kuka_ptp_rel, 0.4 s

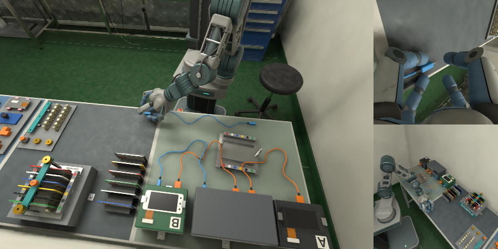R joints -69 80 14 135 41 7 97, 413 -121 32, 16 -69 -71, -58 -65 50, 44, tips 0 -31 157, 32 0 158, 0 31 158, -31 0 157. Torso joints 519. Base. Camera 822 217 689, -51 -18 -84, -34 94 0

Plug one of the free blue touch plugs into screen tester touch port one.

PTP_REL {A1 0.09, A2 -0.15, A3 1.01, A4 0.03, A5 -0.06, A6 -0.77, A7 0.73}
GRIP(17.6)
SET_thumb({thumb_x 0.0, thumb_y 14.0, thumb_z -0.2})
SET_index({index_x -14.1, index_y 0.0, index_z 0.1})
SET_middle({middle_x 0.0, middle_y -14.2, middle_z 0.1})
SET_ring({ring_x 12.4, ring_y 0.0, ring_z -0.2})
